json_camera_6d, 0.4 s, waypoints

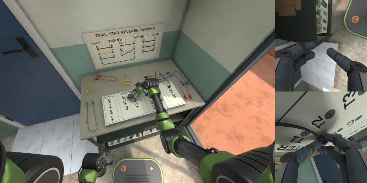R -58 36 862, -70 55 46, -14 52 -84, 0, tips 0 -7 141, 12 13 147, -12 -3 141. L -219 450 732, -7 20 98, 16 97 -18, 22, tips 0 20 145, 12 -19 146, -12 -19 146. Base. Head 0 53. Camera 1551, 0 -60 -80
{"right": {"position": [-0.058, 0.036, 0.862], "rotation": [0.699, 0.656, 0.285, -0.144, 0.520, -0.842], "gripper": 0.000, "thumb": [0.000, -0.007, 0.141], "index": [0.012, 0.013, 0.147], "middle": [-0.012, -0.003, 0.141]}, "left": {"position": [-0.219, 0.450, 0.732], "rotation": [0.984, -0.145, 0.100, 0.162, 0.970, -0.184], "gripper": 0.022, "thumb": [0.000, 0.020, 0.145], "index": [0.012, -0.019, 0.146], "middle": [-0.012, -0.019, 0.146]}, "base": [0.000, 0.000, 0.000], "head": [0.000, 0.921]}

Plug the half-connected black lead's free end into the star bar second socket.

{"right": {"position": [-0.033, -0.005, 0.843], "rotation": [0.306, 0.951, -0.050, -0.357, 0.066, -0.932], "gripper": 0.000, "thumb": [0.000, -0.002, 0.141], "index": [0.012, -0.005, 0.138], "middle": [-0.012, -0.003, 0.142]}, "left": {"position": [-0.219, 0.451, 0.732], "rotation": [0.984, -0.145, 0.101, 0.162, 0.970, -0.183], "gripper": 0.022, "thumb": [0.000, 0.020, 0.145], "index": [0.012, -0.019, 0.147], "middle": [-0.012, -0.019, 0.146]}, "base": [0.000, 0.000, 0.000], "head": [0.000, 0.921]}
